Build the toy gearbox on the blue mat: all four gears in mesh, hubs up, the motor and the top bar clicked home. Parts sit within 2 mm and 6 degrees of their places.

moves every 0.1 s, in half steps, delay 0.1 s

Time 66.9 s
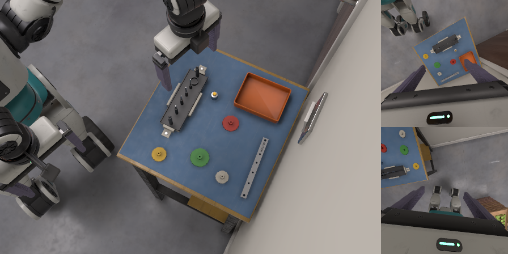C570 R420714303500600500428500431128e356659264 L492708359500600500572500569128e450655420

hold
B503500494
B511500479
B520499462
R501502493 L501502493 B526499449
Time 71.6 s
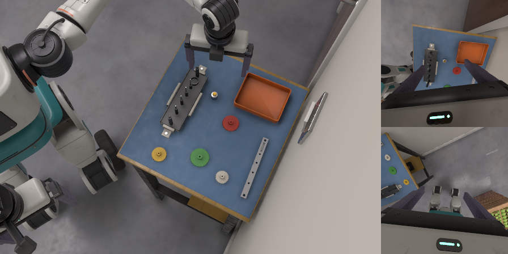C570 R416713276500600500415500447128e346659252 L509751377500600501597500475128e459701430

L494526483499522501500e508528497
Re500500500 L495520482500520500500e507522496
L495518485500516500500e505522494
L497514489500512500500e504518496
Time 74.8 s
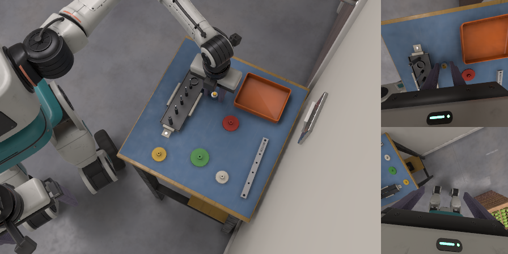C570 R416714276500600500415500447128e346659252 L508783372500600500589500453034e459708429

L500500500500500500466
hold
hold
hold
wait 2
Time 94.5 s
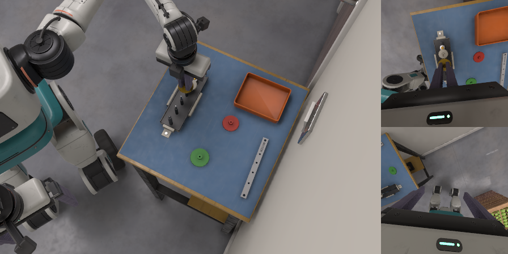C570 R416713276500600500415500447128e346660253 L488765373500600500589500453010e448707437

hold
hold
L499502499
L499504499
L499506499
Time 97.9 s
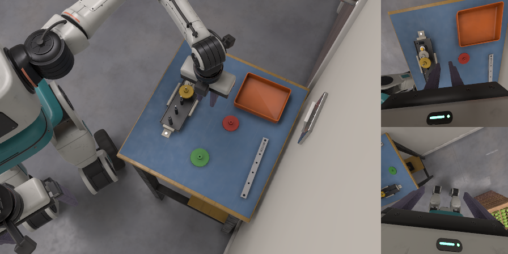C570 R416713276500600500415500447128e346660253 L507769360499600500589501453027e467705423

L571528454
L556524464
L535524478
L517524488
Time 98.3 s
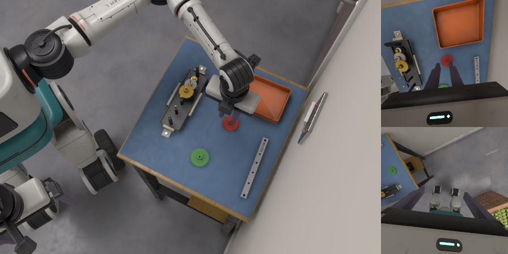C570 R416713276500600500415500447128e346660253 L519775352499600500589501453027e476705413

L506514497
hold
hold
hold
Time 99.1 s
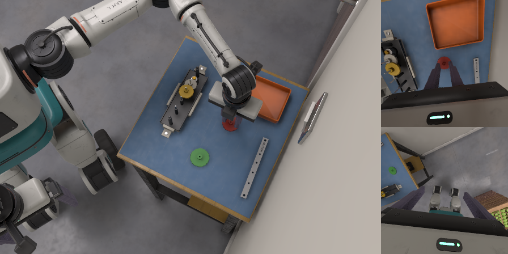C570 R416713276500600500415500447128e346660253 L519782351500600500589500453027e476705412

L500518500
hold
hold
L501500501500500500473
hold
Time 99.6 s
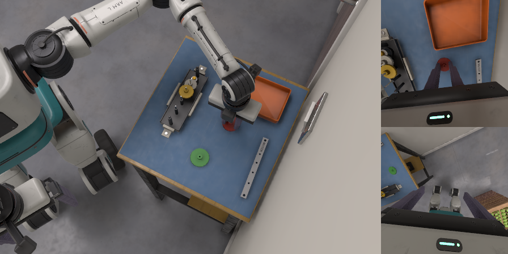C570 R416713276500600500415500447128e346660253 L520784351500600500589500454027e476705412

L500500500
hold
hold
hold
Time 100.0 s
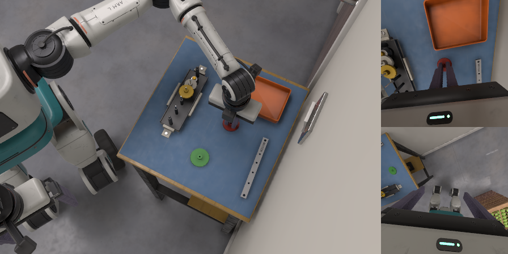C570 R416713276500600500415500447128e346660253 L520784351500600500589500453010e476705412

L500498500
L500488500
L499474501
L494454503
L485440505
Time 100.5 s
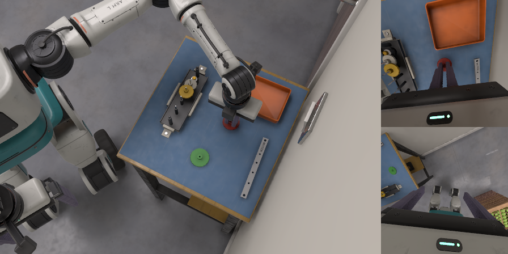C570 R416713276500600500415500447128e346660253 L519778352500600500589500454010e476705413

L465444514500500500500
Re500498500 L443458526e467506541
L425470533
L413476537
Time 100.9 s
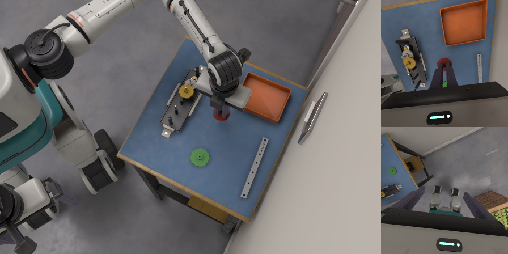C570 R416713276500600500415500447128e346660253 L508768356501600499589499454010e469706421

L409478538
L411478537
L423482532e449506540
L440490526e458508530
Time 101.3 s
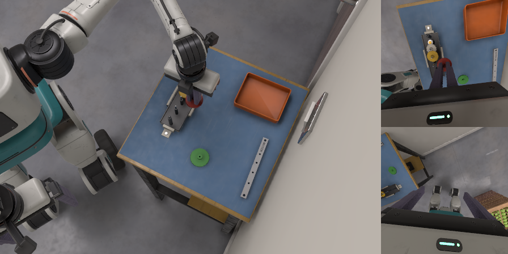C570 R416714276500600500415500447128e346660253 L488763365501600499589499454010e456706432

L462504517e472510518
L482514508e486504509
L493512502
hold
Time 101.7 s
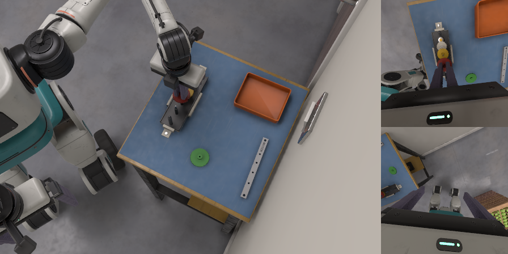C570 R416713276500600500415500447128e346660253 L484765366500600500589500454010e453707434

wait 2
L500502500
L499506499
L499508499
L500508500
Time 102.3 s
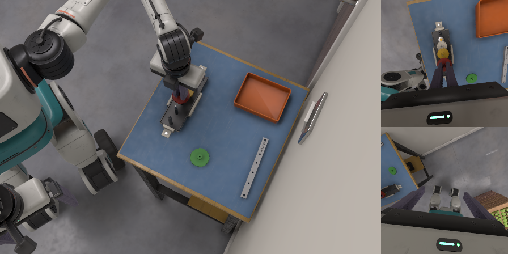C570 R416713276500600500415500447128e346660253 L484766366500600500589500454010e453707434

L500506500
L500506500
hold
hold
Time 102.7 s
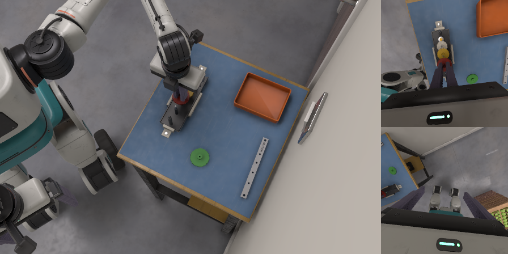C570 R416713276500600500415500447128e346660253 L484767366500600500589500454010e452707434

hold
L500508500
L500514500
L500518500
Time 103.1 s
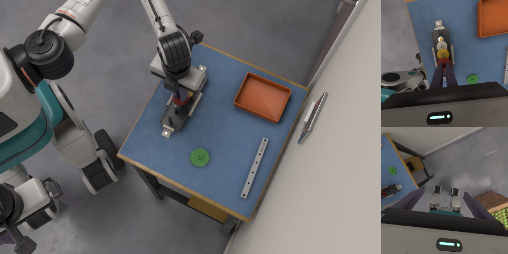C570 R416713276500600500415500447128e346660253 L484769366500600500589500454010e452707434

L500520500
L500518500
L500512500500500500517
L500506500
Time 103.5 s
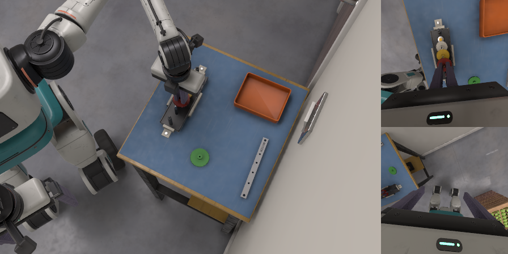C570 R416713276500600500415500447128e346660253 L484773366500600500589500454010e452706434

hold
hold
hold
hold
L500496500
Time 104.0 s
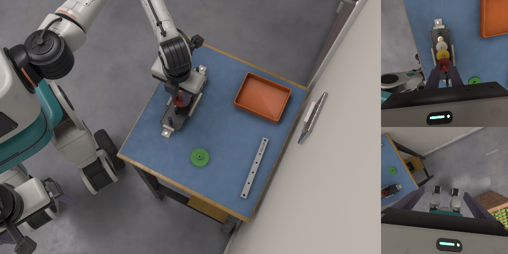C570 R416713276500600500415500447128e346660253 L484773366500600500589500454027e452706434

L500486500
L501472499
L503452491
L505444480e528504482
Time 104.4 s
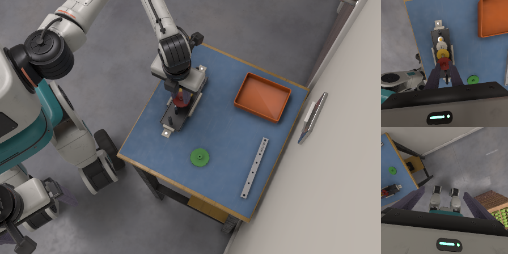C570 R416713276500600500415500447128e346660253 L484765365500600500589500454027e453706434

L514468456e549504469
L523504429e569494450
L528526411500500500500e579490434
L530534404e578494426
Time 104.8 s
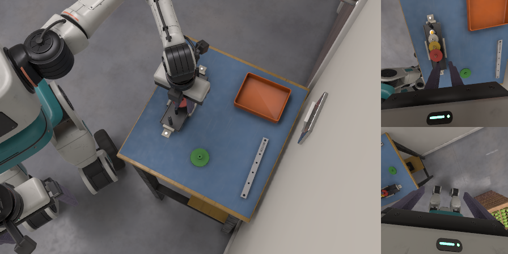C570 R416714276500600500415500447128e346660253 L489765352500600500589500454027e467706423

L530536401
L531536403
L526532417
L521526434
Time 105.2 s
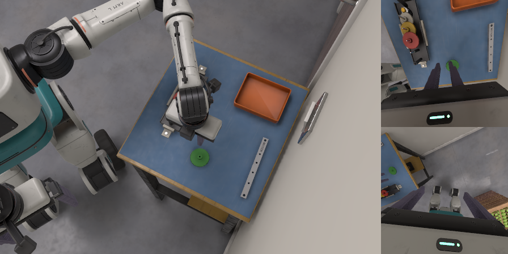C570 R416714276500600500415500447128e346660253 L495773330500600500589501454027e480705405

L513524460
L508522480
L504514496
L501506499
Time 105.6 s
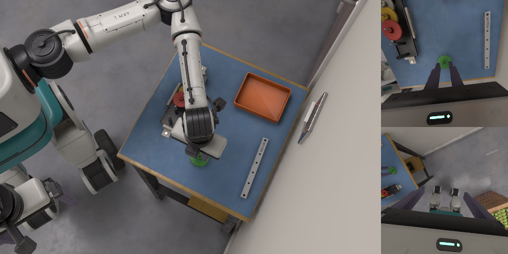C570 R416713276500600500415500447128e346660253 L497777326500600500589500454027e483706400

hold
hold
L500512500
L500526500
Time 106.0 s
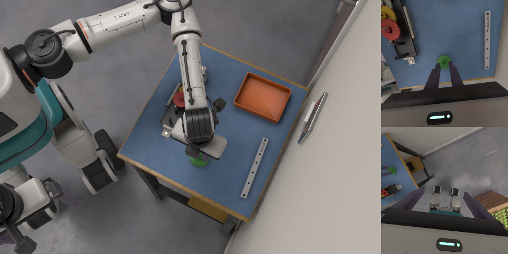C570 R416713276500600500415500447128e346660253 L497779326500600500589500454027e483706400

L500532500
L500528500
L500518500
hold
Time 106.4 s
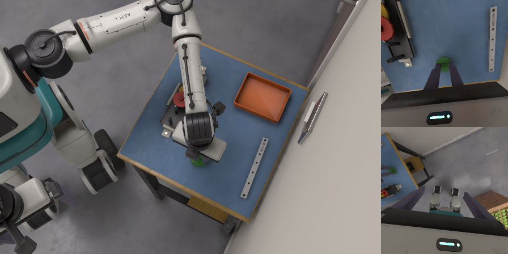C570 R416713276500600500415500447128e346660253 L497784326500600500589500454027e483707400

hold
L500498500500500500473
hold
hold
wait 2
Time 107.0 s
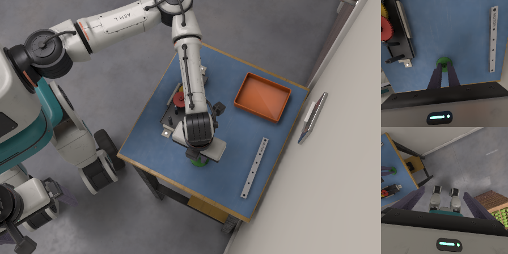C570 R416713276500600500415500447128e346660253 L497784326500600500589500454013e483707400

hold
hold
L500490500
L499474501
L497454506
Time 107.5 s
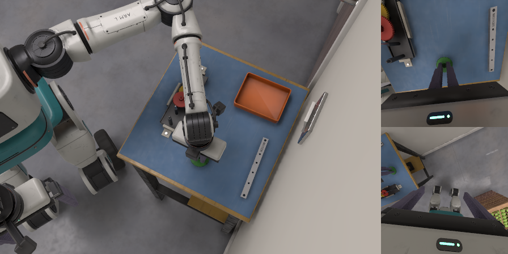C570 R416713276500600500415500447128e346660253 L496780326500600499589500454013e483707400

L493440513
L483442533
L473454555
L467466570
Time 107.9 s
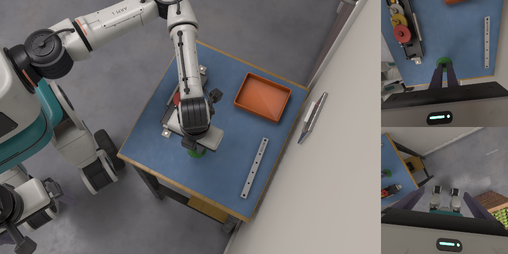C570 R416714276500600500415500447128e346660253 L493769333501600499589499454013e479705407

L460472580e450502574
Re501502501 L457472586e440510575
L460474583e434512570
L464484570
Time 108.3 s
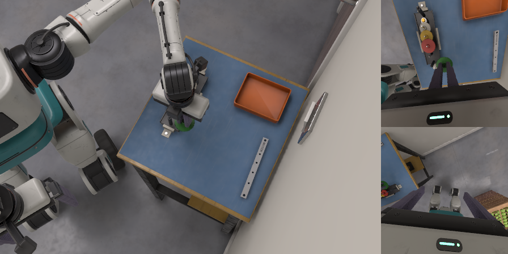C570 R416713277500600500415500447128e346660253 L484763351501600499589499454013e466706424

L472496556
L484510534
L492518514
L497514503
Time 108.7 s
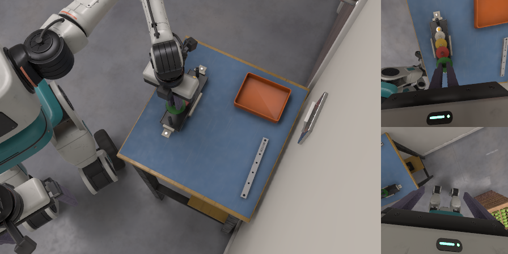C570 R416714276500600500415500447128e346660253 L480765359500600500589500454013e458707430

hold
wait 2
L500502500
L500506500
L500508500
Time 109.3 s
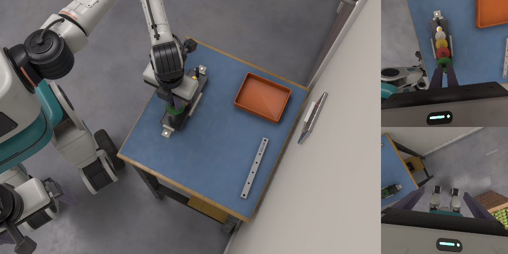C570 R416713276500600500415500447128e346660253 L480765359500600500589500454013e458707431

L500508500
L500506500
L500506500
hold
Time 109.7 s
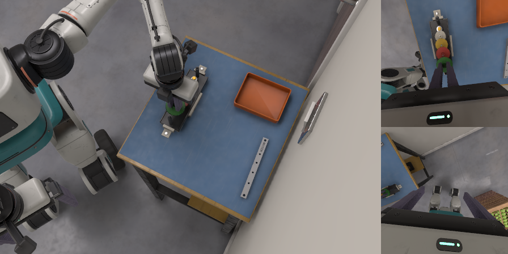C570 R416713276500600500415500447128e346660253 L480767359500600500589500454013e458706431

hold
hold
L500508500
L500516500
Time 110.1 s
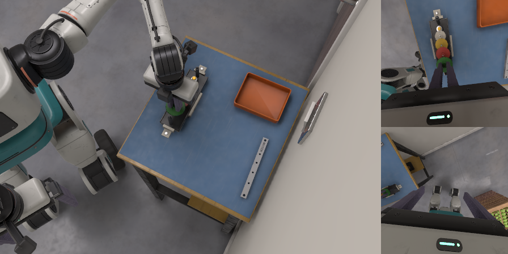C570 R416713276500600500415500447128e346660253 L480768359500600500589500454013e458706431

L500518500
L500516500500500500514
hold
hold
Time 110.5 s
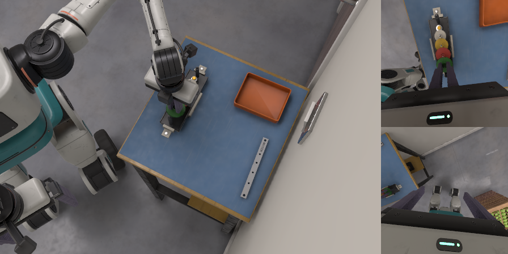C570 R416713276500600500415500447128e346660253 L480771359500600500589500454013e458706431

hold
hold
hold
L500498500
L500488500
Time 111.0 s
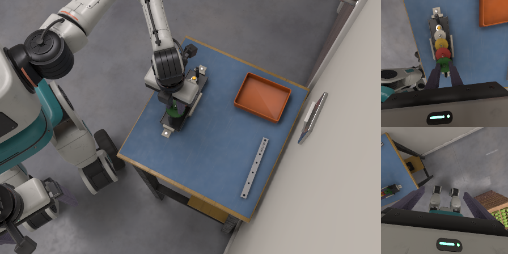C570 R416713276500600500415500447128e346660253 L480771359500600500589500454027e458706431

L501472499e501508501
L510456493499500499500e511510491
L524448484
L544470468500498497500
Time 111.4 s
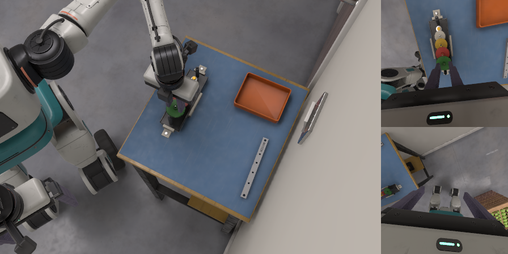C570 R416713277500600500415500447128e346660253 L483762357501600499589499454027e460707429

L565500451498496496500
L577518441497498494500
L583522438496498493500
L586522435495496490500
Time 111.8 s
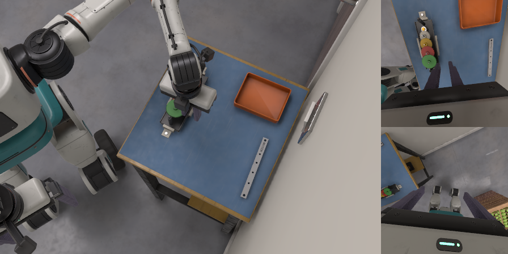C570 R416713276500600500415500447128e346660253 L496764347503600498589496455027e472705418

L587522434495496490500
L587522437495496490500
L587522437495496490500
L587522437495498490500
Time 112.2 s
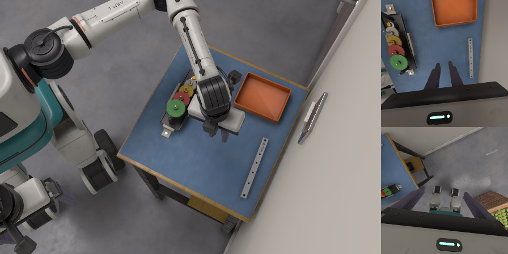C570 R416713276500600500415500447128e346660253 L515768333509599495590490458027e481705404

L584522437495498490500
L573520445497498492500
L560518457498498493500
L539518473498498493500e512498470
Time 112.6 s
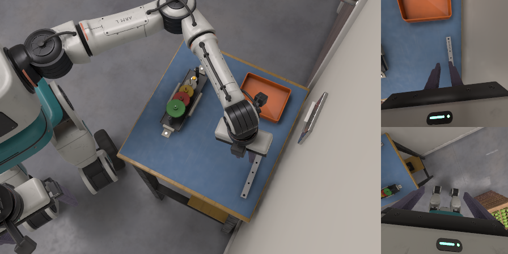C570 R416713276500600500415500447128e346660253 L533773320514599493590484460027e487707390

L519520488
L508512497
hold
hold
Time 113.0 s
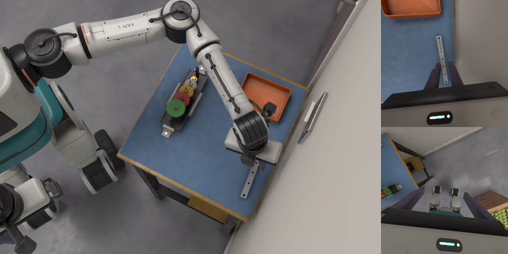C570 R416714276500600500415500447128e346660252 L535776318516598493590483461027e487706388

hold
L500508500
L499516499
L499528499
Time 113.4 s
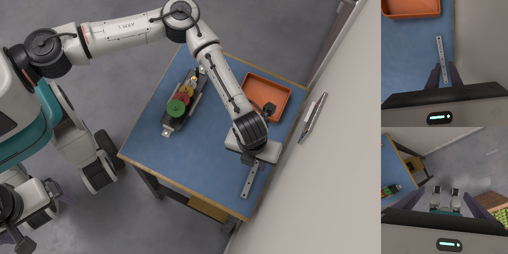C570 R416713276500600500415500447128e346660252 L535777318516598493590482461027e487707388

L500536500
L501530501
L500520500
hold
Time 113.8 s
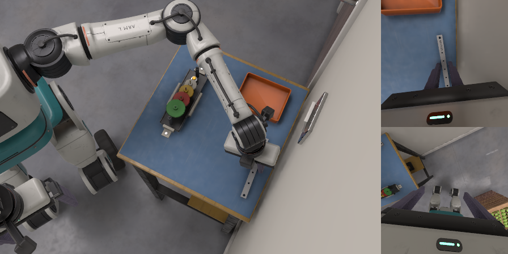C570 R416713276500600500415500447128e346660252 L535784318516598493590482461027e488708388

hold
L500500500
L500500500500500500473
hold
hold
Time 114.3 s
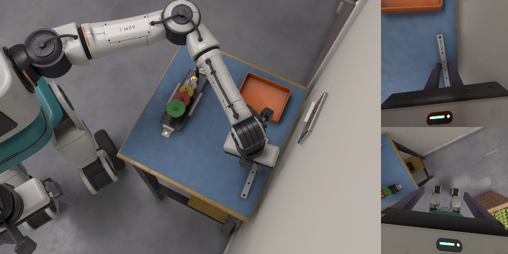C570 R416713276500600500415500447128e346660252 L535784318516598493590482461023e488708388

hold
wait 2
L500494500
L500482500
L497464503
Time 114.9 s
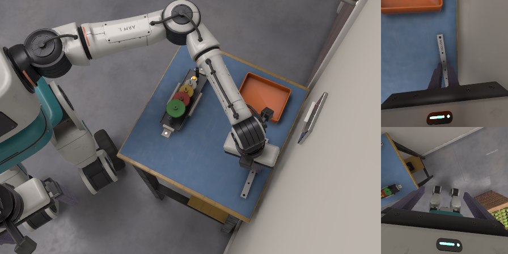C570 R416713276500600500415500447128e346660252 L535783318516598493590482461015e487708388

L493446507
L481444520
L464454538500502500500
L449470554
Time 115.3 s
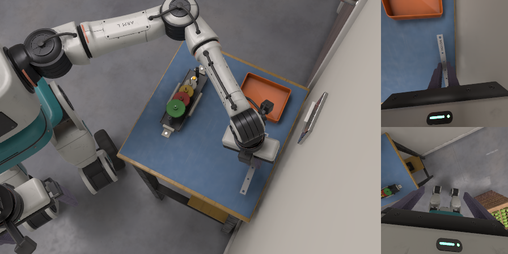C570 R416714276500600500415500447128e346660252 L531772323517598493590482460015e485706395

L440482564500502503500
L434486570500504503500
L430488574e453502582
L429488573500502503500e447506579
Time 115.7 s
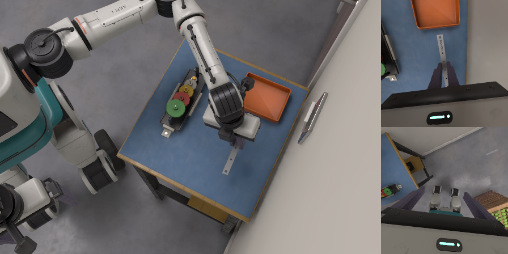C570 R416714276500600500415500447128e346660252 L517768337517598492589481458015e476705412

L429488573500504503500e441506574
L430488574e434504570
L430488574501502501500e426508567
L430488571501504501500e421506563
